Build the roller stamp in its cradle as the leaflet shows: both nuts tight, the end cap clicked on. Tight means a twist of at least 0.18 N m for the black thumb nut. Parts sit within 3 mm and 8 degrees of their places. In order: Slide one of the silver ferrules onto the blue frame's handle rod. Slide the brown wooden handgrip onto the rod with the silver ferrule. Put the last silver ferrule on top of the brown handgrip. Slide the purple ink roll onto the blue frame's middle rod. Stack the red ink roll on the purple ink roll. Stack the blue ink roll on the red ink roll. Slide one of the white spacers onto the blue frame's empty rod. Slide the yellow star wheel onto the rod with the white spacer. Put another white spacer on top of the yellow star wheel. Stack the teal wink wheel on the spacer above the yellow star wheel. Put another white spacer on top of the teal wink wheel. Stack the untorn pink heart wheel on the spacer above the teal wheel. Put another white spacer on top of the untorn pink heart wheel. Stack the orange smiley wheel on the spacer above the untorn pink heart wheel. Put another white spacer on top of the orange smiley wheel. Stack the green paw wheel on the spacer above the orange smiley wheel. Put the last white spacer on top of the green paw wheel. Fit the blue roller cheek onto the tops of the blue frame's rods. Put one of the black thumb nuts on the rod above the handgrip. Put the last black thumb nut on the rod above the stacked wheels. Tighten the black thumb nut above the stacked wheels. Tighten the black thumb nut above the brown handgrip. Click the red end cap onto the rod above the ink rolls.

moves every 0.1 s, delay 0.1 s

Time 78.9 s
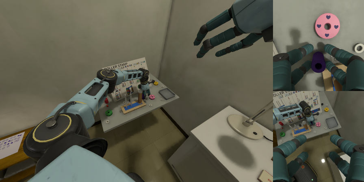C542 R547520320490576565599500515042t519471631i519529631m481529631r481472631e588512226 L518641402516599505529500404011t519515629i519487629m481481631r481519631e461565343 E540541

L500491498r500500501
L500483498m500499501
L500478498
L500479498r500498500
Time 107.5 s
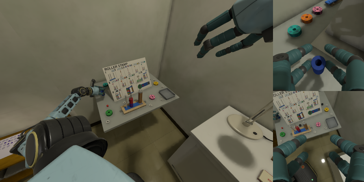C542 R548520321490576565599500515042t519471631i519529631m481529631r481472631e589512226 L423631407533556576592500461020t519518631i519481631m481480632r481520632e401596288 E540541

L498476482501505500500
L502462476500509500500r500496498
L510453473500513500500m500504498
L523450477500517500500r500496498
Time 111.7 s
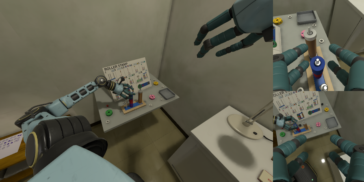C542 R548520321490576565599500515042t519471631i519529631m481529631r481472631e589512226 L489612375581556517520500402037t519526631i519473631m481474631r481526631e399584304 E540541

L500460499e498490505
L500462498e499491506
L500473498e499494504
hold
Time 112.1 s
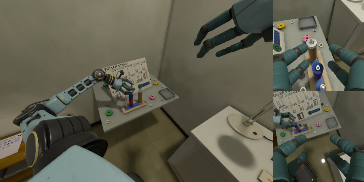C542 R548520321490575565599500515042t519471631i519529631m481529631r481472631e589512226 L489600375581556517520500402037t519526631i519473631m481474631r481527631e399582305 E540541

L500495499500500499500
hold
hold
hold
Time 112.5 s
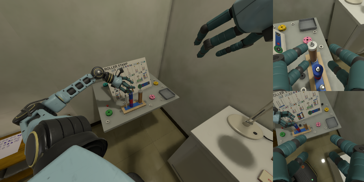C542 R547520321490576565599500515042t519471631i519529631m481529631r481472631e589512226 L489598375581556517520500402037t519526631i519473631m481474631r481527631e399581306 E540541

Le505512499
Le512524499
Le519535499
Le524538499
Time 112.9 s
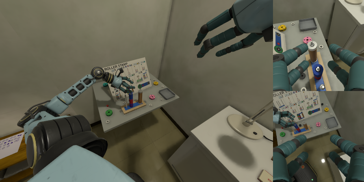C542 R548520321490576565599500515042t519471631i519529631m481529631r481472631e589512226 L488598376581556517520500402037t519526631i519473631m481474631r481527631e400585306 E540541

Le528539500
Le531537501
Le524527501
L501499498
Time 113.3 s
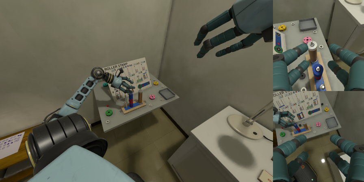C542 R548520321490576565599500515042t519471631i519529631m481529631r481472631e589512226 L488598375581556517520500402037t519526631i519473631m481474631r481527631e409598305 E540541

hold
hold
L500498499500499500500
L498496502500495502500
L496493505499490504500
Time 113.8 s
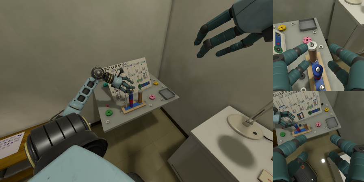C542 R547520321490576565599500515042t519471631i519529631m481529631r481472631e589512226 L489598375581556517521500402037t519526631i519473631m481474631r481527631e412601305 E540541

L494491507498484506500
L492490509498480507500
L492491509497478508500
L492493510496477508500
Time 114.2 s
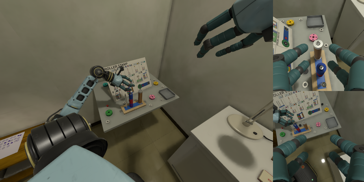C542 R547520321490576565599500515042t519471631i519529631m481529631r481472631e589512226 L487596378574561528536500407037t519527631i519473631m481474631r481527631e410599306 E540541

L493495509496477508500
L494497509496477507500
L494498508495477507500
L494498508495477506500
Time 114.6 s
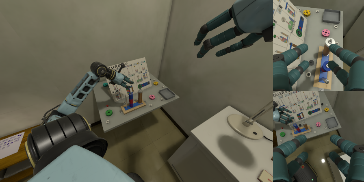C542 R547520321490576565599500515042t519471631i519529631m481529631r481472631e589512226 L484594382558569543560500420037t519527631i519473631m481474631r481527631e408594309 E540541

L494499507494477506500
L494499507494477505500
L494500507494476505500e502480519
L494501507494476504500
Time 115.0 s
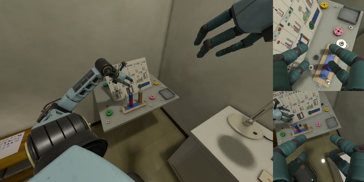C542 R547520321490576565599500515042t519471631i519529631m481529631r481472631e589512226 L481594386540576551579500439037t519527631i519473631m481474631r481527631e408588314 E540541

L494502507493476504500
L494503506493477503500
L494504506493477502500
L494506505493477502500
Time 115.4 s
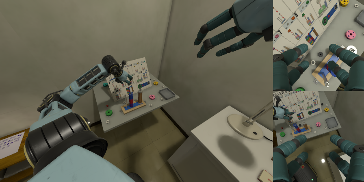C542 R547520321490576565599500515042t519471631i519529631m481529631r481472631e589512226 L479595389521582554593500464037t519527631i519473631m481474631r481527631e409580320 E540541

L494508505493477501500
L492510505493477501500e507475514
L492513505493476500500e513495513
L493515505493477500500
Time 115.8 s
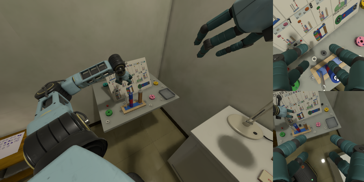C542 R547520321490576565599500515042t519471631i519529631m481529631r481472631e589512226 L476599391504587550600500491037t519527631i519473631m481474631r481527631e410569326 E540541

L494518505493477499500
L494520504493477499500
L494522503493477499500
L494523503493477498500
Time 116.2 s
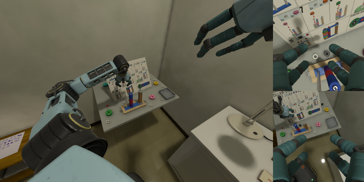C542 R547520321490576565599500515042t519471631i519529631m481529631r481472631e589512226 L474605393492591541598499520037t519527631i519473631m481474631r481527631e416574329 E540541

L494524503494477498500
L493525503494477497500
L493525502494477497500e512509503
L493525502494477496500e510506503
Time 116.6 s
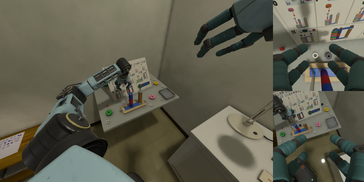C542 R547520320490576565599500515042t519471631i519529631m481529631r481472631e589512226 L471613395485594530589500546037t519527631i519473631m481474631r481527631e422580331 E540541

L493524502495477496500
L493522502495477495500
L494518501496480496500
L496514500497484496500
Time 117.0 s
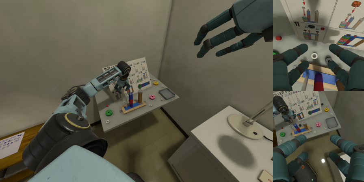C542 R547520320490576565599500515042t519471631i519529631m481529631r481472631e589512226 L469622396483597518573500569037t519527631i519473631m481474631r481527631e425582332 E540541

L498508500498490498500
L499503499
hold
hold
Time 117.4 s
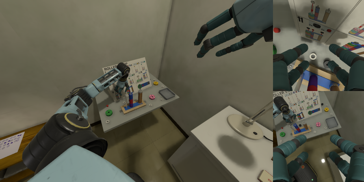C542 R547520320490576565599500515042t519471631i519529631m481529631r481472631e589512226 L468626396484598512562500579037t519527631i519473631m481474631r481527631e427584332 E540541

Lm500499500
Lt500506502i500494502m500494502r500506502
Lt500519503i500482503m500481503r500519503
Lt500531502i500469502m500469502r500531502
Lt500531498i500466498m500466498r500534498
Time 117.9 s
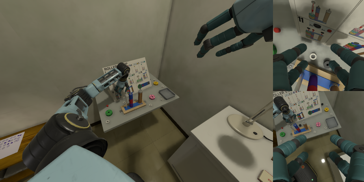C542 R547520320490576565599500515042t519471631i519529631m481529631r481472631e589512226 L467626396484598513562500579049t519533633i519468633m481468633r481532633e427584332 E540541

Lt500522497i500475497m500475497
Lt500511497
hold
hold
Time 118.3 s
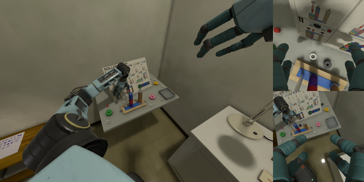C542 R547520320490576565599500515042t519471631i519529631m481529631r481472631e589512226 L467626396484598513562500579112t519564632i519436632m481436632r481564632e427584332 E540541

Lt500495500i500505500m500505500r500494500
Lt500488500i500512500m500512500r500488500
L500499499501500500500t500488500r500488500
Lt500489499i500510499m500511499r500489499
Lt500489500i500510500m500510500r500489500
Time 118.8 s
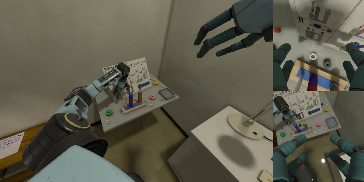C542 R547520320490576565599500515042t519471631i519529631m481529631r481472631e589512226 L467626396484598513562500579095t519555631i519444632m481443632r481556631e427584332 E540541

L499499498t500489495i500511498m500511498r500489496
Lt500487488i500512492m500512491r500488489
Lt500483483i500513487m500513487r500485485
Lt500486485i500516483m500516483r500485484
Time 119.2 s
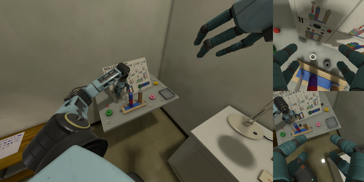C542 R547520320490576565599500515042t519471631i519529631m481529631r481472631e589512226 L467626396484598513562500579069t519541627i519456630m481456629r481543628e426584332 E540541

Lt500490489i500513486m500513486r500488487
Lt500497495i500510489m500510489r500492491
Lt500498497i500503495m500504495r500497496
Li500502497m500502497r500498498
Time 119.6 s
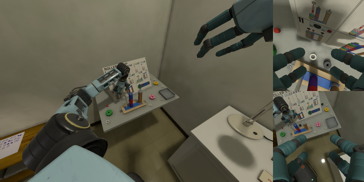C542 R547520320490576565599500515042t519471631i519529631m481529631r481472631e589512226 L467626396484598513562500579038t519526611i519472613m481472612r481527612e426584332 E540541

L500503497t500498499i500503499m500503499r500497499
L500512495499500499500t500499500i500501499m500501499r500499499
L500524491t500501500
L500537488499499498500t500501500r500501500
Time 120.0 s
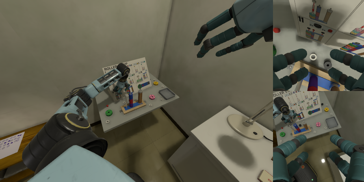C542 R547520320490576565599500515042t519471631i519529631m481529631r481472631e589512226 L467628396484598513562500579033t519525609i519475610m481475610r481525610e426584331 E540541

L499542486499499498500
L499538486499499498500
L500528489
L500515493
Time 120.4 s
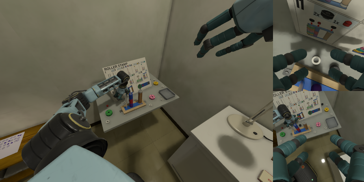C542 R547520320490576565599500515042t519471631i519529631m481529631r481472631e589512226 L467641392486598511561500579034t519525610i519475610m481475610r481525610e424588328 E540541

hold
hold
L500499499
hold
L500503499
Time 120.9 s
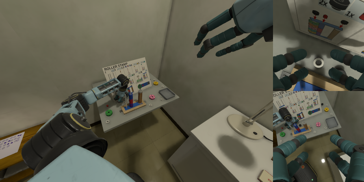C542 R547520321490576565599500515042t519471631i519529631m481529631r481472631e589512226 L467645390486598511561500579034t519525610i519475610m481475610r481525610e423589327 E540541

L500512499499499500500
L500520498
L500523498
L500520499
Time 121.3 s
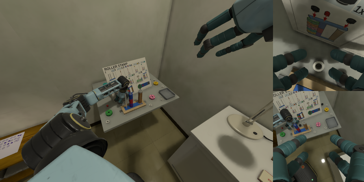C542 R547520321490576565599500515042t519471631i519529631m481529631r481472631e589512226 L467650390486599510560501580034t519525610i519475610m481475610r481525610e424590327 E540541

L500512499
L500505499
hold
Lt500495499i500504499m500505500r500495500
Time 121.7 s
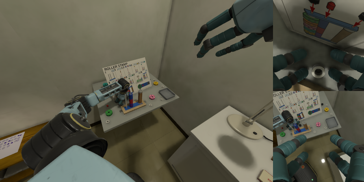C542 R547520321490575565599500515042t519471631i519529631m481529631r481472631e589512226 L467654391486599510560500580034t519525610i519475610m481475609r481525609e425591327 E540541

hold
Li500504499m500505500r500495500
Lt500495500i500505499m500505500r500496500
Li500505500m500504501r500496501
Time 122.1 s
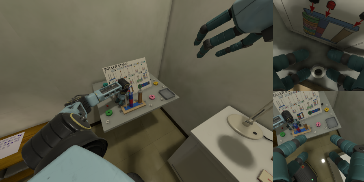C542 R547520321490576565599500515042t519471631i519529631m481529631r481472631e589512226 L467654391487599510560500580026t519521609i519478609m481479608r481520608e425591327 E540541

Lt500495500i500505500m500504501r500496501
Lt500495500i500505500m500504501r500496501
Lt500495500i500505500m500499501r500501501
Lt500495500i500505500
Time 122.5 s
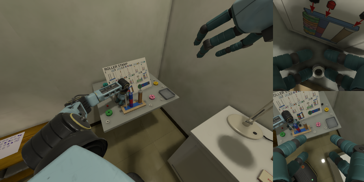C542 R547520321490575565599500515042t519471631i519529631m481529631r481472631e589512226 L467654391487599510560500580014t519515609i519484609m481483609r481518609e425591327 E540541

Lt500495500i500505500
Lt500495500i500505500
Lt500495500i500505500
Lt500495500i500505500
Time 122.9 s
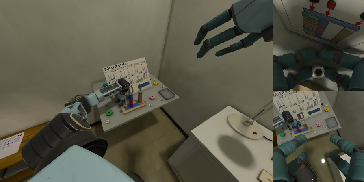C542 R547520321490576565599500515042t519471631i519529631m481529631r481472631e589512226 L467654391486599510560500580003t519509609i519490609m481482608r481518608e425592327 E540541

Li500505500
Lt500500499i500501500m500500501r500500501
Lt500500499i500501499m500502500r500498500
Li500501498
Lt500499499i500502498m500502499
Li500501499m500502500
Li500501499
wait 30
L500499499
L500494499
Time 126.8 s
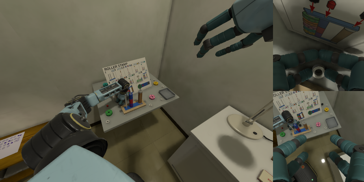C542 R547520321490575565599500515042t519471631i519529631m481529631r481472631e589512226 L467654391486599510560500580000t519506608i519493608m481483608r481518608e425592327 E540541

L500489499e499500499
L499485499501500500500
L499484498
L500484498
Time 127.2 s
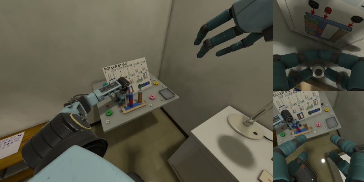C542 R547520321490576565599500515042t519471631i519529631m481529631r481472631e589512226 L467651390486599510560500580000t519506608i519493608m481483609r481518609e425591327 E540541

L500487498
L500491499
hold
hold
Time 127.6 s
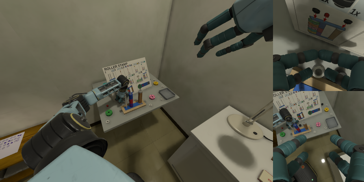C542 R547520321490576565599500515042t519471631i519529631m481529631r481472631e589512226 L467647390486598511560500580000t519506608i519493608m481483609r481518609e424590327 E540541

hold
L495493498500505500500
L490486497499511499500
L484479496499517499500
L480475496499520498500
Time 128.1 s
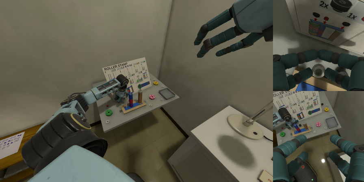C542 R547520320490576565599500515042t519471631i519529631m481529631r481472631e589512226 L466645390487599511564500577000t519506608i519493608m481483609r481518609e422588327 E540541

L479473496499522499500
L479473496499523499500
L480474497499523500500e478466494
L480475497499523500500e481466494
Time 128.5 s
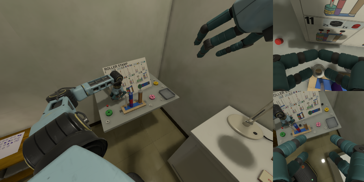C542 R547520320490576565599500515042t519471631i519529631m481529631r481472631e589512226 L459637389491599513581500558000t519506608i519493608m481483609r481518609e413578325 E540541

L482477497499524500500e484481490
L483478497500524500500e487498487
L482480497501524500500
L480481497501523501500
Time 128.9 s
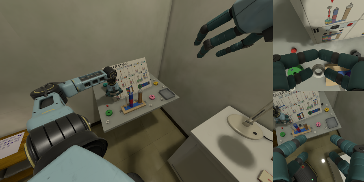C542 R547520321490575565599500515042t519471631i519529631m481529631r481472631e589512226 L453629389496599514594499533000t519506608i519493608m481483609r481518609e407570322 E540541

L480483498501523501500
L481485498501523501500
L483487499502523501500
L483489499502523501500
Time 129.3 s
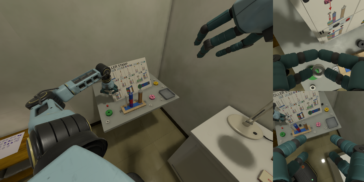C542 R548520321490576565599500515042t519471631i519529631m481529631r481472631e589512226 L446623389500599516600499505000t519506608i519493608m481483609r481518609e404576317 E540541

L484492499502523500500
L485494499501523500500
L486497500501523500500
L487499502500523501500
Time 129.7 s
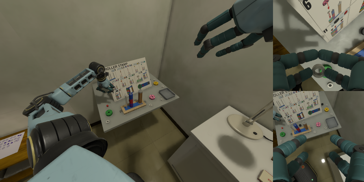C542 R548520321490576565599500515042t519471631i519529631m481529631r481472631e589512226 L441620389505598517597499477000t519506608i519493608m481483609r481518609e402579313 E540541

L488503502500523501500
L489505503500523500500
L490509503500523500500
L490512503500523500500
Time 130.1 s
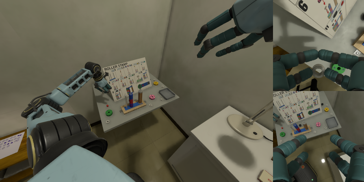C542 R548520321490576565599500515042t519471631i519529631m481529631r481472631e589512226 L437621390509598515587499451000t519506608i519493608m481483609r481518609e402579312 E540541

L491516503500523501500
L491520504500523501500
L491526504500523501500
L490530505500523500500
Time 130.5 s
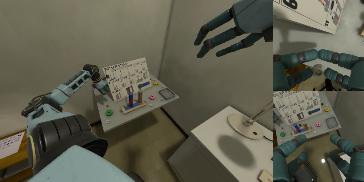C542 R548520321490575565599500515042t519471631i519529631m481529631r481472631e589512226 L433626392513598512570499429000t519506608i519493608m481483609r481518609e402579313 E540541

L490535505501523500500
L490537505501523500500
L490534504501520500500
L491528503501516500500
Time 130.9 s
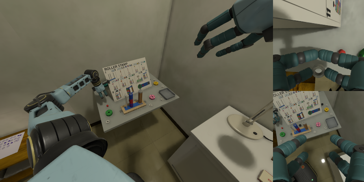C542 R548520321490575565599500515042t519471631i519529631m481529631r481472631e589512226 L430638394516599507548499412000t519506608i519493608m481483609r481518609e403578315 E540541

L494524501
L497522500501504500500
L499521499
L500519499
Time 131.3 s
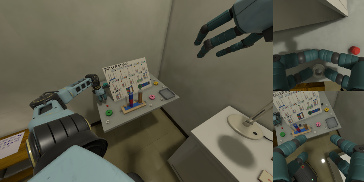C542 R548520320490576565599500515042t519471631i519529631m481529631r481472631e589512226 L428648395517598505535499406000t519506608i519493608m481483609r481518609e405578318 E540541

L501513498
hold
hold
hold
